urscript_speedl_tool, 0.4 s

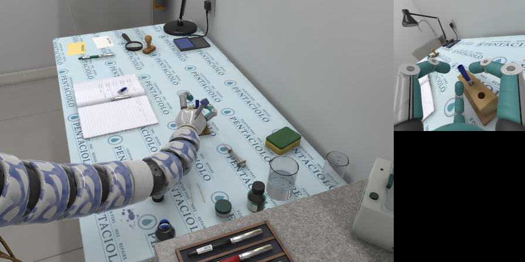R -1 635 952, 14 3 99, 53 84 -10, 38, tips 0 -26 133, 23 13 132, -24 14 133. Camera 723, 0 62 79, 100 0 0

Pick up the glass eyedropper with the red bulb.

speedl(in_tool([0.023, -0.037, -0.046, 0.00, 0.00, 0.00]), a=5)
rq_move(187)
set_thumb([0.000, 0.000, 0.000])
set_index([0.000, 0.000, 0.000])
set_middle([0.000, 0.000, 0.000])
